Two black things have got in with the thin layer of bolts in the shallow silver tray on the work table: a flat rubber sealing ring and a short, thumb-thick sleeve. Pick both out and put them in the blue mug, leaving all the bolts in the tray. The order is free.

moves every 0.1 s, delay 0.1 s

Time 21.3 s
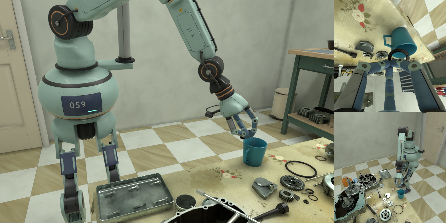C521 R568587417553583484572465560001t500491643i508503643m492502644e486464442

R505500502499499499500t500505497i489495493m512496492
Rt500503498i491497495m509498494
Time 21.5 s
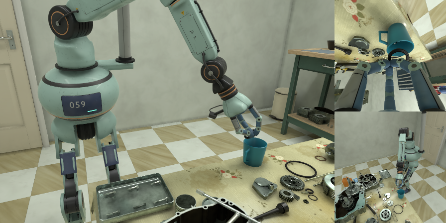C521 R570587418555582484570465562001t500491643i508503643m492502644e487466444

hold
R501501501
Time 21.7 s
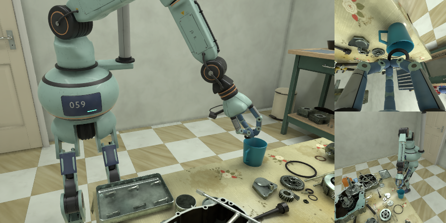C521 R570587418555582484570465562002t500491643i508503643m492502644e487466444

R509507504500499499500
R516513506500498499500
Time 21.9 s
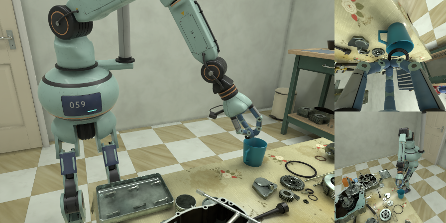C521 R571587418555582484570465562002t500491643i508503643m492502643e487466444

R513516505
R507515503
